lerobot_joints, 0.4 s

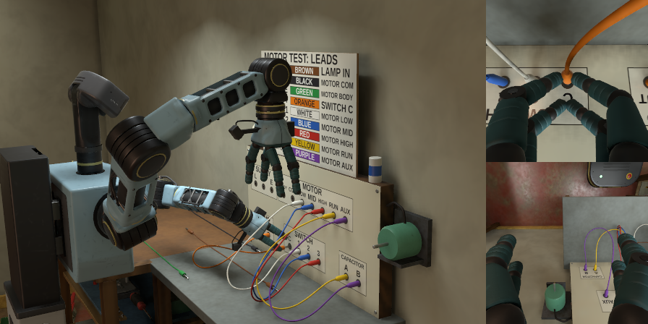R joints 18 136 4 93 -42 109 95, 320 -420 383, 0 0 -100, 0 100 0, 112, tips 19 -66 131, 19 66 131, -19 66 131, -19 -66 131. L joints 70 19 -81 100 21 -84 -12, 583 -2 87, 78 -2 -62, 3 100 0, 8, tips 19 12 130, 19 -12 131, -19 -8 129, -19 6 130. Torso joints 623. Base. Camera -314 -1515 691, 45 87 -20, 88 -47 -3
{"right_j1.pos": 18.0, "right_j2.pos": 135.7, "right_j3.pos": 4.1, "right_j4.pos": 93.1, "right_j5.pos": -42.5, "right_j6.pos": 108.6, "right_j7.pos": 95.4, "right_grip.pos": 100, "right_thumb_x.pos": 18.6, "right_thumb_y.pos": -65.9, "right_thumb_z.pos": 131.1, "right_index_x.pos": 18.6, "right_index_y.pos": 65.7, "right_index_z.pos": 131.2, "right_middle_x.pos": -18.6, "right_middle_y.pos": 65.7, "right_middle_z.pos": 131.2, "right_ring_x.pos": -18.6, "right_ring_y.pos": -65.7, "right_ring_z.pos": 131.2, "left_j1.pos": 70.2, "left_j2.pos": 18.7, "left_j3.pos": -81.1, "left_j4.pos": 100.1, "left_j5.pos": 21.4, "left_j6.pos": -83.5, "left_j7.pos": -12.1, "left_grip.pos": 7, "left_thumb_x.pos": 18.7, "left_thumb_y.pos": 11.8, "left_thumb_z.pos": 130.4, "left_index_x.pos": 18.6, "left_index_y.pos": -12.0, "left_index_z.pos": 131.0, "left_middle_x.pos": -18.6, "left_middle_y.pos": -7.6, "left_middle_z.pos": 129.5, "left_ring_x.pos": -18.6, "left_ring_y.pos": 6.3, "left_ring_z.pos": 129.5, "t1.pos": 623.4, "forward.pos": 0.0, "left.pos": 0.0, "turn_left.pos": 0.0}

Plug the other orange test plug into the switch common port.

{"right_j1.pos": 18.0, "right_j2.pos": 135.7, "right_j3.pos": 4.1, "right_j4.pos": 93.1, "right_j5.pos": -42.5, "right_j6.pos": 108.6, "right_j7.pos": 95.4, "right_grip.pos": 100, "right_thumb_x.pos": 18.6, "right_thumb_y.pos": -65.8, "right_thumb_z.pos": 131.2, "right_index_x.pos": 18.6, "right_index_y.pos": 65.7, "right_index_z.pos": 131.2, "right_middle_x.pos": -18.6, "right_middle_y.pos": 65.7, "right_middle_z.pos": 131.2, "right_ring_x.pos": -18.6, "right_ring_y.pos": -65.7, "right_ring_z.pos": 131.2, "left_j1.pos": 70.0, "left_j2.pos": 18.9, "left_j3.pos": -81.7, "left_j4.pos": 100.4, "left_j5.pos": 19.7, "left_j6.pos": -83.0, "left_j7.pos": -11.4, "left_grip.pos": 16, "left_thumb_x.pos": 18.7, "left_thumb_y.pos": 17.6, "left_thumb_z.pos": 130.7, "left_index_x.pos": 18.6, "left_index_y.pos": -17.9, "left_index_z.pos": 130.8, "left_middle_x.pos": -18.6, "left_middle_y.pos": -14.1, "left_middle_z.pos": 130.0, "left_ring_x.pos": -18.6, "left_ring_y.pos": 13.5, "left_ring_z.pos": 129.8, "t1.pos": 623.4, "forward.pos": 0.0, "left.pos": 0.0, "turn_left.pos": 0.0}
